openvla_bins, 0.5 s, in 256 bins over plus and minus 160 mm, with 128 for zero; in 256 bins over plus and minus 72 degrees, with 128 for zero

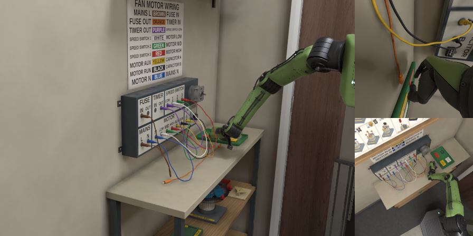R 229 112 1963, 31 32 90, -90 -20 38, 11, tips 17 28 107, 18 65 108, 6 44 74, -10 40 66. Base. Camera 647, 2 -97 -25

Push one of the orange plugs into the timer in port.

126 138 131 124 128 127 30 128 128 128 128 128 128 128 128 128 128 128 128 128 128 128
